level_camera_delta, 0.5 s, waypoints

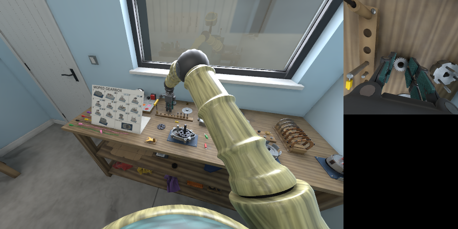R -18 591 834, 0 100 1, 34 0 94, 35. Base. Camera 618, 0 62 78, 100 0 0

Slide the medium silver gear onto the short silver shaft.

R506420467500500500490 B501500500
